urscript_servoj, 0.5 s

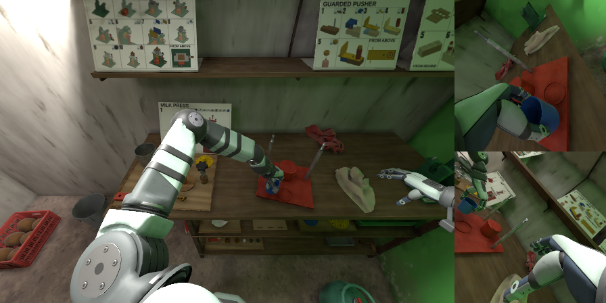R joints 93 22 20 21 -58 -42 -29, 696 -193 242, 22 35 -91, 49 77 41, 81, tips 13 -10 103, 18 89 104, 3 90 105, -11 90 102. L joints 108 29 44 93 26 13 -46, 588 147 100, 0 0 -100, -95 32 0, 50, tips 13 -6 105, 18 -68 105, 3 -69 105, -11 -63 102. Torso joints 823. Base. Head 37 44. Camera 122 50 711, 57 44 -69, 61 -80 0
servoj([1.6202, 0.3816, 0.3488, 0.3587, -1.0045, -0.7256, -0.5143]) # right
rq_move(0) # right
set_thumb([0.013, -0.010, 0.103]) # right
set_index([0.018, 0.089, 0.104]) # right
set_middle([0.003, 0.090, 0.105]) # right
set_ring([-0.011, 0.090, 0.102]) # right
servoj([1.8770, 0.5036, 0.7686, 1.6181, 0.4466, 0.2206, -0.8102]) # left
rq_move(96) # left
set_thumb([0.013, -0.006, 0.105]) # left
set_index([0.018, -0.068, 0.105]) # left
set_middle([0.003, -0.069, 0.105]) # left
set_ring([-0.011, -0.063, 0.102]) # left
set_torso([0.823])
set_base([0.000, 0.000, 0.0000])
set_head([0.6506, 0.7599])

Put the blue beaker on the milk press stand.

servoj([1.6221, 0.3812, 0.3425, 0.3597, -1.0094, -0.7212, -0.5092]) # right
servoj([1.7723, 0.2768, 0.8117, 1.3407, 0.4815, 0.1553, -0.7312]) # left
rq_move(144) # left
set_thumb([0.013, -0.025, 0.104]) # left
set_index([0.017, -0.057, 0.104]) # left
set_middle([0.003, -0.062, 0.104]) # left
set_ring([-0.010, -0.062, 0.102]) # left
set_base([0.000, 0.000, -0.0001])
